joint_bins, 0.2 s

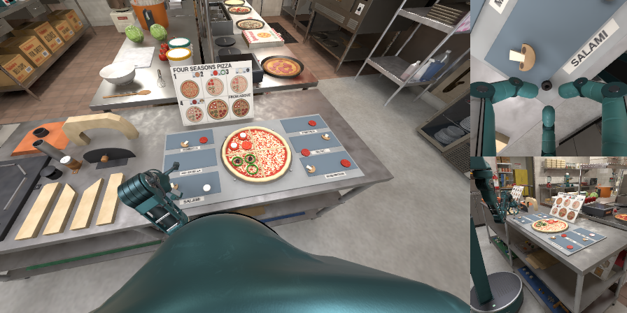R joints -42 16 134 -21 -112 -164, 365 206 58, 0 -1 -100, -98 -20 0, 31, tips 0 -24 137, 21 12 137, -21 12 137. Torso joints 626. Base. Head -10 55. Camera 101 -13 650, 56 -10 -82, -18 -98 0

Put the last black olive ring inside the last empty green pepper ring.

125 128 127 128 130 130 54 128 128 128 128 128 128 128 128 128 128 128 128 128 128 128
